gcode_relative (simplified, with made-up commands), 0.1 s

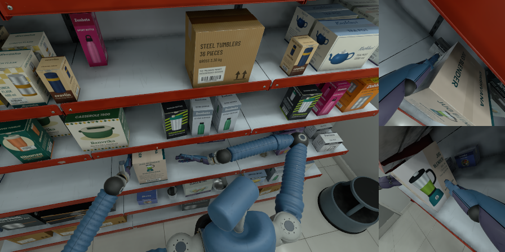R 458 154 101, -49 80 -34, 87 43 -24, 31, tips 62 120 83, 27 160 111, 4 172 117, -18 159 117. L 523 366 190, 38 -89 -26, -73 -46 50, 31, tips 62 -120 84, 27 -161 111, 4 -172 118, -18 -163 113. Camera -85 279 1182, 62 -15 -77, -21 -98 3

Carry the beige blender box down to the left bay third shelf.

T1 G91 G1 X-0.5 Y-0.1 Z-0.3 A0.0 B0.0 C0.0 S31.0
T2 G91 G1 X0.2 Y-0.5 Z0.3
